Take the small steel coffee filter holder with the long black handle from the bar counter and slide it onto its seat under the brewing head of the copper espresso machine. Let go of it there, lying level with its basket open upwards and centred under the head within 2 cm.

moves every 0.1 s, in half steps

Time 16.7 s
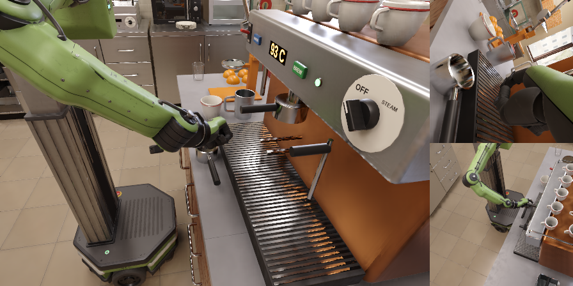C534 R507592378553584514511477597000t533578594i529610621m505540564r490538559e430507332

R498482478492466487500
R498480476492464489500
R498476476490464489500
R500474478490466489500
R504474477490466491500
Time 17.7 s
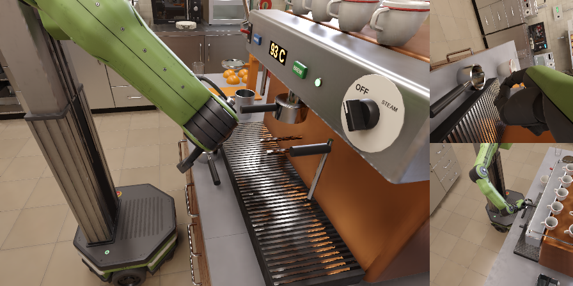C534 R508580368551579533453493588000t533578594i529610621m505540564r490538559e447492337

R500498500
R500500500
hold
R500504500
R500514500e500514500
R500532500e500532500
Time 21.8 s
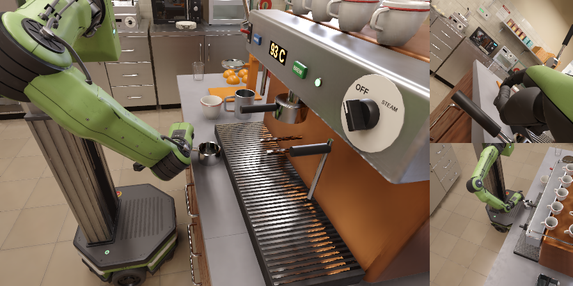C534 R475603398510583555498444583000t533578594i528610621m505540564r490538559e433521332

R468514550504516512500
R482508527501508508500
hold
R500500500500500500500
hold
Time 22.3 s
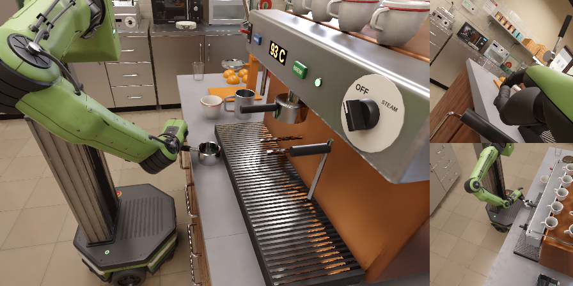C534 R471605405509582556507443582000t533578594i528610621m505540564r490538559e429525332

R500500500
Rt505503500i500505498m500499505r500500501
Rt515509497i500517491m500505536r500498518
Rt520516491i499522486m499549561r497522553
Rt518520483i498523483m498599542r494577556
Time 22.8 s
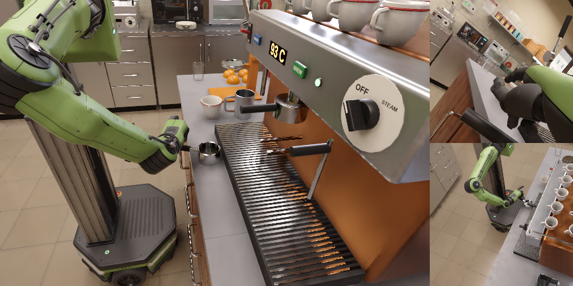C534 R471605405510582556507443582000t547586593i528625613m505545602r490535581e429525332

Rt510519479m499601507r492608518
Rt502513485i499509492m501568477
Rt499506492i500505495m501519488r499529486
Rt499500500i499495503m500500499r500504497
Rt504496503i498472513m500479511r501489507
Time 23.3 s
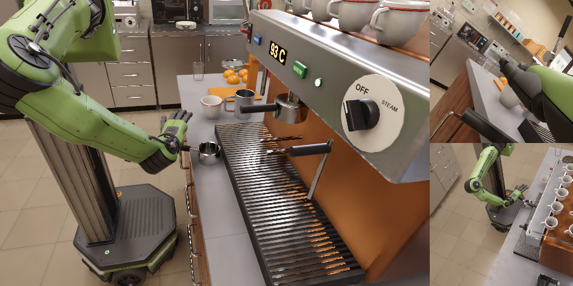C534 R471605405510582556507443582021t556604573i526637603m504644611r483637605e429525332

Rt505494505i497450510m500457510r502470510
Rt506493505i497453501m501447501r503451505
Rt506495504i498468492m501459492r503454495
Rm500480492r502473493
Rt502498501i500495497
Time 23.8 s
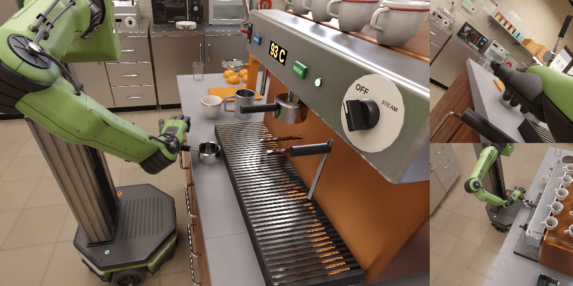C534 R471605405510582556507443582000t565596579i523581605m505585611r487581608e429525332

Rr500496498
R498502500
R487512496496498501500
R475524494490498502500
R473534494484500503500
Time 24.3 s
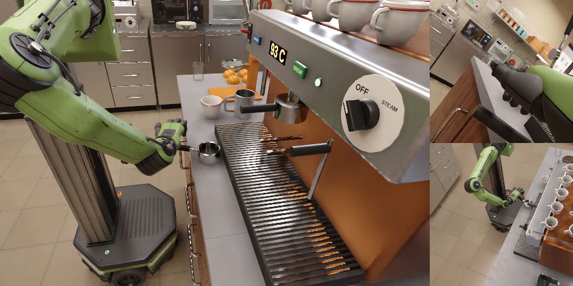C534 R468607404509584553507446584000t564595579i523581605m505584611r487578606e429524332

R477538498481504505500
R486536498481506505500
R492530499481508505500
R493526495482508503500
R492524491486506502500
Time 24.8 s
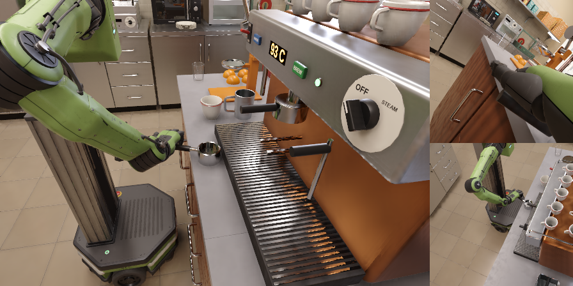C534 R464617402508593537514462592000t564595579i523581605m505584611r487578606e431523332

R496518487492504501500
R497512484496504503500
R500508486500502502500
R500504488
R501500492502500500500
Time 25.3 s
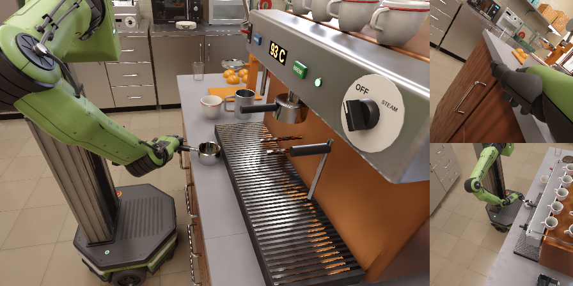C534 R464620398508593535516464592000t564595579i523581605m505584611r487578606e430524332

hold
R500500500
hold
Ri500489494m500487493r501489494
Ri499476479m500473477r501475478
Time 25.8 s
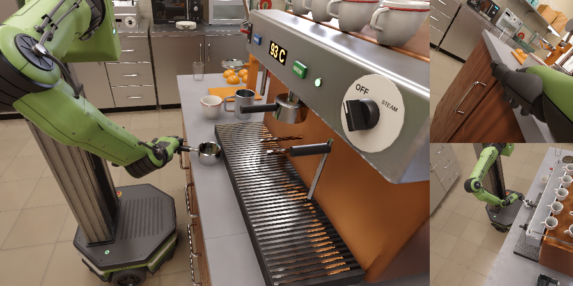C534 R464620398508593535516464592000t564595579i523574601m504577607r487572603e429524332

Ri499477479m500475476r501483487
Ri501482476m501480474r501510506
Rt499501500i501499499m501499499r501499498
Rt497501500i500499498m500499498r501498497
Rt496502500i500499498m500499498r501496497
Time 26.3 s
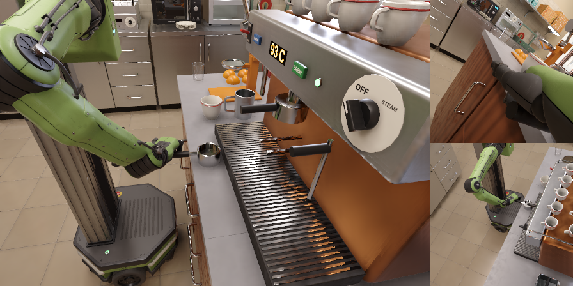C534 R464620398508593535517464592000t563596579i522555582m505556586r487559591e429524332

Rt495502499i500498497m500498496r501497496
Rt495502499i500499496m500498496r500496496
Rt495502499i500499497m500499496r500496496
Rt496502499r500497497
Ri500499497m500499496r500498497
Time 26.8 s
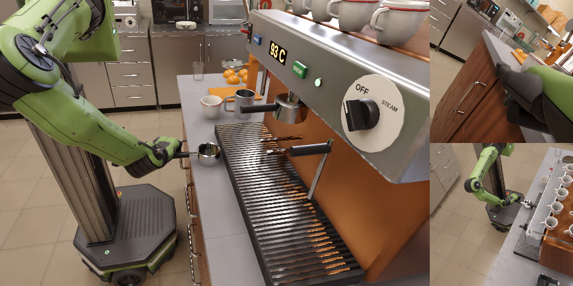C534 R464620398508593535517464592000t556599578i523552576m505553579r488556588e429524332

Rt497501499i500499497m500499497
Rt497501499
Rr500499499
R502498502500498498500i500500499m500500499
R505498505499496494500
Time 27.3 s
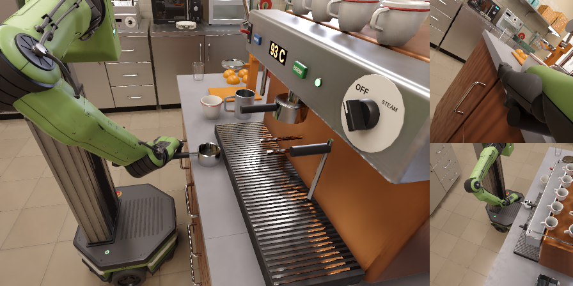C534 R464619398509593535515464592000t553600577i523551573m505552576r488553585e429524332

R510496509498494490500t501500500m500500499
R512494510496494488500r500499498
R512492512495492485500
R512490514495490483500
R515488516494488479500r500499498
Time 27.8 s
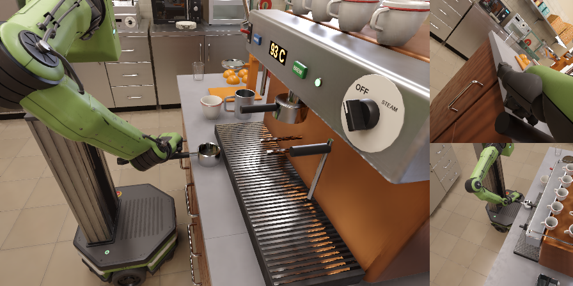C534 R468618401518593533504466594000t554600577i523551572m505552575r488552583e431523332

R516486514498486478500i500500499m500500499r500499499
R509484505509484480500r500499499
R501482492519482483500m500500499r500499499
R495476483524480486500i500500499m500500499
R494470477526478486500t509496502i500499502m500499502r500496490
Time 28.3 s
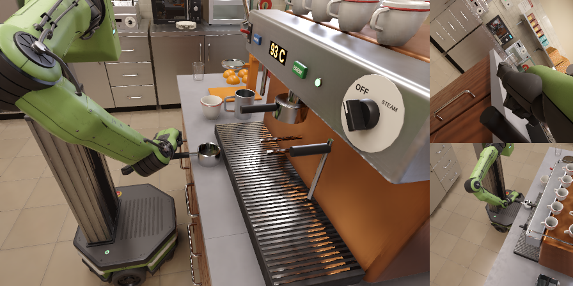C534 R469613401527585546485457589000t554600577i523551571m505552574r488551582e430524332

R495464472524476486500m500499503
R499460468522474488500
R509450458521472491500t504498501
R520444448519472493500
R518460463512482498500
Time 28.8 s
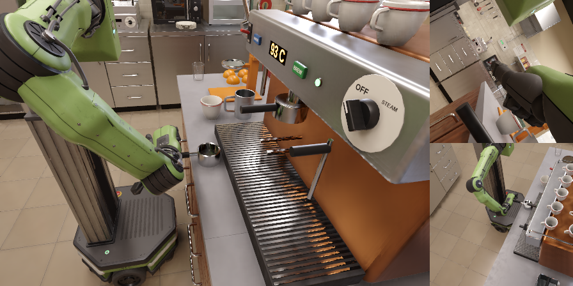C534 R471599390520570568459443571000t564596580i523550573m505551577r488547572e434521333

hold
R500496500
hold
hold
hold
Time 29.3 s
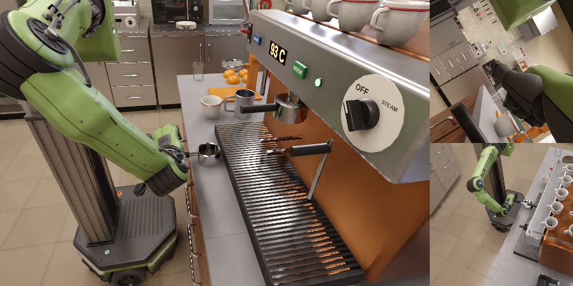C534 R471598390519570569459442570000t564596580i523550573m505551577r488547572e435520333

R500496500
R500484500e500486500
R500470500e500472500
R498458502e500460500
R498446502e502454500
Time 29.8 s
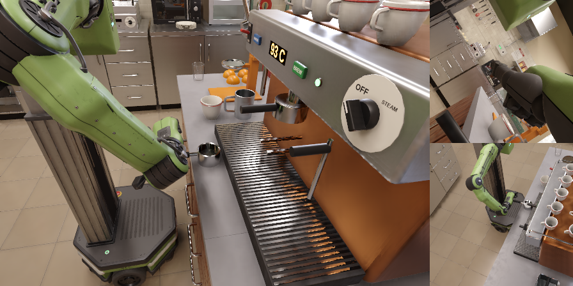C534 R471592390519570569459442570000t564596580i523550573m505551577r488547572e435515333

R498440500e502452500
R498444500e502454500
R498450500e500454500
R496452501e500454500
R496452501e500456500
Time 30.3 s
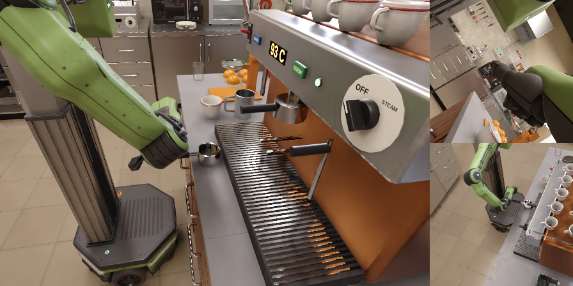C534 R472578390518569570459441569000t564596580i523550573m505551577r488547572e435502333

R496450501e500454500
R498450500e500454500
R498452500e500454500
R498458500e500456500
R498470500e500464500
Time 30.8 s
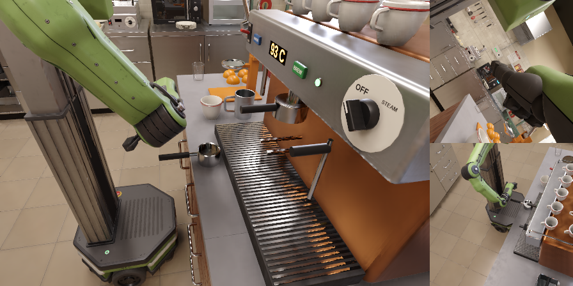C534 R471567390519569569459441570000t564596580i523550573m505551577r488547572e435489333

R498486500
hold
hold
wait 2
R500498500
Rt500501500i499500511m500500504
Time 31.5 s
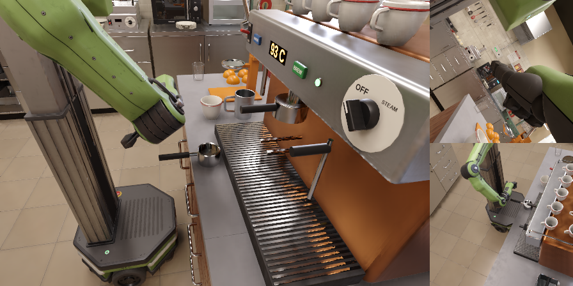C534 R471566390519570569459442570000t564596580i523550573m505551577r488547572e435487333

Rt497503498i499518536m500504524r500500513
Rt495505496i502559541m500541546r500521539
Rt492506497i504586515m499589530r497565542
Rt495505497i504571492m499595500r494592513
Rt496503498r494576487
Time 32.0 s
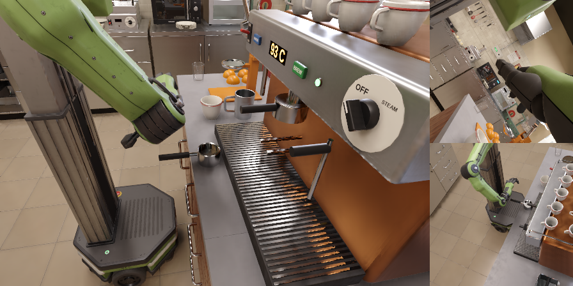C534 R471566390519570569459442570013t558602576i525630609m505630620r486606619e435487333

Ri501509492m500520485r497532485
Rt499499502i501499501m500498501r499508493
Rt499492509i502490508m500454522r501480513
Rt493485515i502479516m501405504r504428514
Rt484480516i502476516m501400458r507400478
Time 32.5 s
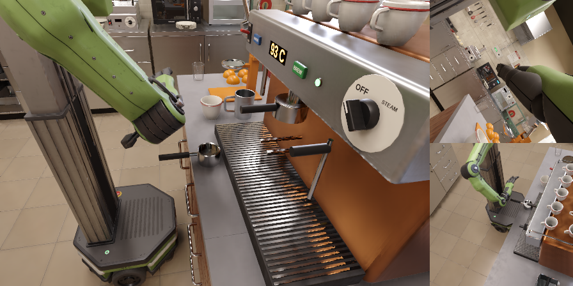C534 R471566390519570569459442570014t554599581i528632607m504624622r483629610e435487333

Rt480484511m501438439r506422445
Ri500491504
Rt493496501i500496502
Rt498497500i500498501m500500495r500500493
R500502502t499497501r500501495
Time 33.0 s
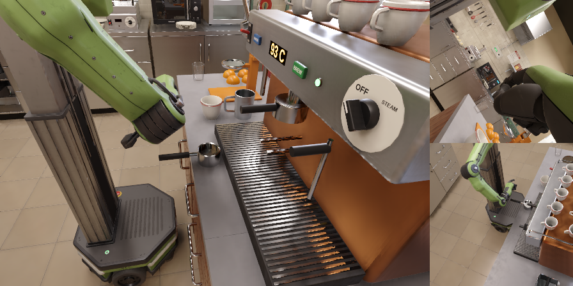C534 R471566390519570569459442570000t533581594i529610621m506540565r490536562e435487333

R501516506494510503500t500497501
R502532512489520508500t500498500
R503544518484528511500
R503548520482530511500
R503550518482532513500
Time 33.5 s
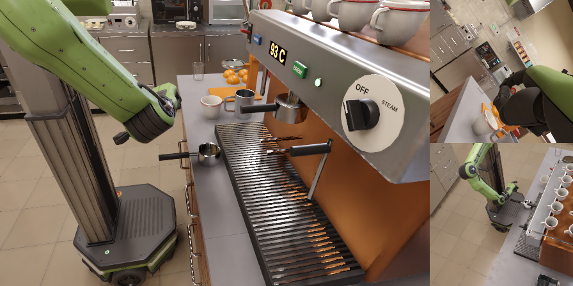C534 R472574393525578557476448582000t533578594i529610622m506540564r490537558e430490332

R503550518482534513500
R503548516480534511500
R502542514480534511500
R500538512480534511500
R498534511482534511500
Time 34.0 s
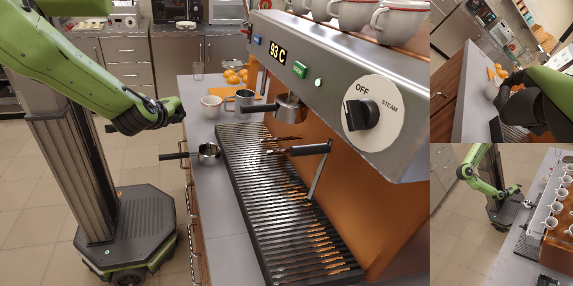C534 R473587396530589534509462592000t533578594i529610622m506540564r490537558e423496331

R497530507482536511500
R497526505481536509500
R494522503481534509500
R492520501483534509500
R490516500483536509500
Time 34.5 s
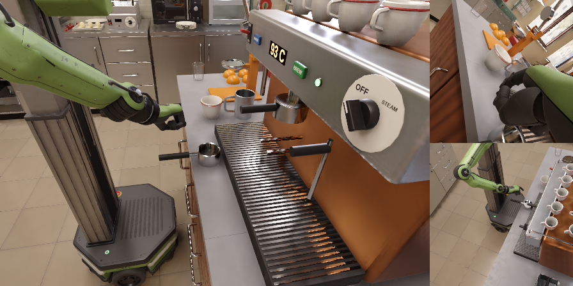C534 R471594396529595509541479589000t533578594i529610622m506540564r490537558e414501331

R489512498483536509500
R489506494485536509500
R489504492485536507500
R486502490485538507500
R484500488485538509500
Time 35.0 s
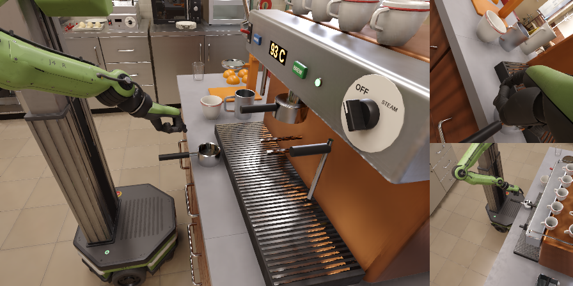C534 R468596393521597487569495572000t533578594i529610622m506540564r490537558e403509334

R484498486487536508500
R486496486487536506500
R488496488489532506500
R489496492491524506500
R493498495494514503500
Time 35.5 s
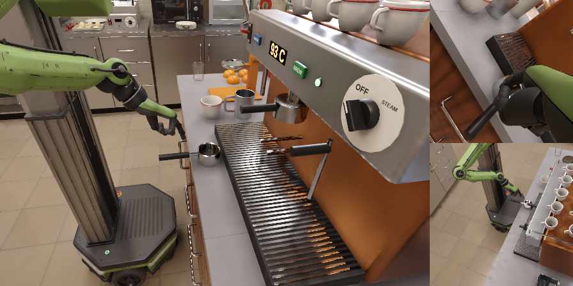C534 R464595389508596473587506548000t533578594i529610622m506540564r490537558e393519339

hold
hold
hold
hold
R498520498504502499500
R495538497508506499500
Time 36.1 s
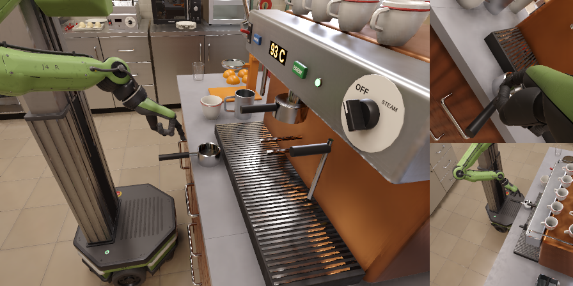C534 R464596389507596472589506546000t533578594i529610622m506540564r490537558e391521341

R496550499512508496500
R496550499512508496500
R498544486510512498500
R501532471509514503500
R509516458505518505500
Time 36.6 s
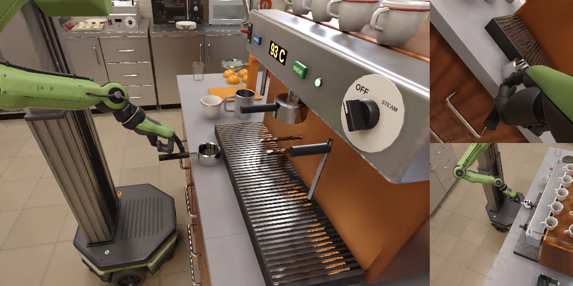C534 R463608386506598481593501538000t533578594i530610621m506540564r490537558e385527347

R518504450501520506500
R529500455498524502500
R539498465498524498500
R539492479497522496500i499501499
R533482491497518496500
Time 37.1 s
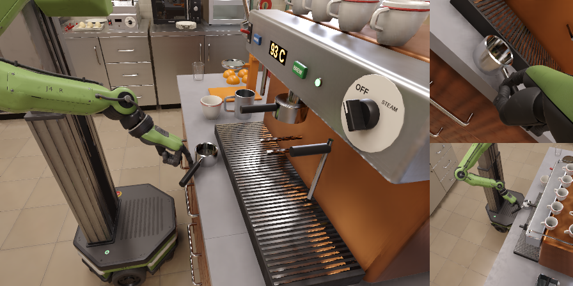C534 R469608376501598480598503520000t533578594i529609622m506540564r490537558e392525343

R516468499496512501500i499502499
R502454502496506503500i499502499
R511448506500500500500
R532452511503496493500
R554470507508492489500i501500500
